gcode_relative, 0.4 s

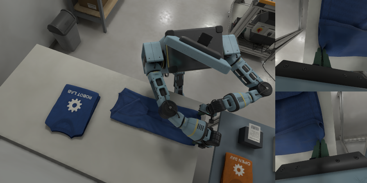R 586 -13 16, -5 -17 -98, 48 86 -18, 4. L 393 91 15, -9 -15 -98, -50 -85 18, 4. Base. Camera 668 -468 1159, -41 10 -91, 16 99 4

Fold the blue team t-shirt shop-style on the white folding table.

T1 G91 G1 X1.1 Y-1.2 Z5.8 A-0.4 B-0.2 C0.0 S0.7
T2 G91 G1 X1.0 Y-0.9 Z5.5 A0.0 B0.0 C0.0 S0.8
